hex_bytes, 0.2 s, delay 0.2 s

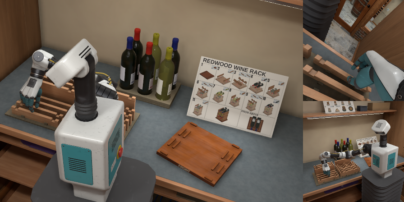R -412 1178 1420, -2 100 -5, -32 -5 -95, 11, tips 15 28 124, 15 65 125, 6 43 75, -10 40 66, -21 39 60. Base. Camera 1262, 6 61 79, 100 -10 0

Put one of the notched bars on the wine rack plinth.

7FF7F5889800800800E27800800800800800800800800800800800800800800800800800800
